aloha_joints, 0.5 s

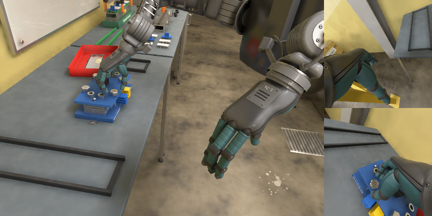R joints 105 70 -113 123 55 -67 75, 514 -290 96, -2 1 -100, 98 -20 -2, 43, tips 15 18 124, 23 76 125, 6 75 125, -10 40 66. L joints 60 56 -39 126 58 -99 51, 496 235 229, 0 0 -100, -100 0 0, 96, tips 15 12 123, 21 -106 124, 4 -106 125, -12 -107 122. Torso joints 256. Base. Camera 792 433 533, -46 -69 -56, -85 53 5
[1.039, 0.974, -0.679, 2.193, 1.008, -1.726, 0.892, 1.00, 0.015, 0.012, 0.123, 0.021, -0.106, 0.124, 0.004, -0.106, 0.125, -0.012, -0.107, 0.122, 1.839, 1.214, -1.972, 2.155, 0.953, -1.168, 1.310, 0.45, 0.015, 0.018, 0.124, 0.023, 0.076, 0.125, 0.006, 0.075, 0.125, -0.010, 0.040, 0.066, 0.256, 0.000, 0.000, 0.000]

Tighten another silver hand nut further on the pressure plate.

[1.040, 0.974, -0.679, 2.192, 1.008, -1.726, 0.891, 1.00, 0.015, 0.012, 0.123, 0.021, -0.106, 0.124, 0.004, -0.106, 0.125, -0.012, -0.107, 0.122, 1.831, 1.313, -1.948, 2.107, 1.169, -0.901, 0.720, 0.25, 0.016, 0.029, 0.123, 0.023, 0.070, 0.124, 0.006, 0.071, 0.124, -0.010, 0.041, 0.065, 0.256, 0.000, 0.000, 0.000]
